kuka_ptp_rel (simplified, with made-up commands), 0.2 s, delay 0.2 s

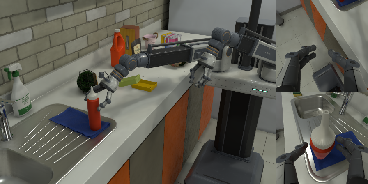R joints 22 97 274 -4 -46 90, 863 -510 136, 70 -33 -63, -38 -92 6, 75, tips 0 -47 145, 12 45 146, -12 46 147. L joints -32 112 85 0 -81 89, 558 -143 196, 45 -28 -85, -53 -85 -1, 31, tips 0 25 146, 12 -23 147, -12 -23 147. Torso joints 622. Camera 1762 197 766, -79 -42 -45, -47 88 0

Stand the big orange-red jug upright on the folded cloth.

R: PTP_REL {A1 -0.08, A2 0.98, A3 -9.4, A4 -0.03, A5 -0.98, A6 0.03}
L: GRIP(30.1)
